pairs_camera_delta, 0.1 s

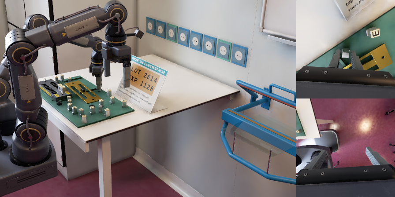R -107 -69 1327, -2 91 41, 60 34 -73, 110. L -255 -66 2041, -2 91 41, -5 41 -91, 28. Base. Camera 818, 1 -91 -41

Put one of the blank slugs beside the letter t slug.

R: position x=+0 y=+0 z=+0 rotation rx=+0.0 ry=+0.0 rz=-0.1 | L: position x=+0 y=+4 z=+2
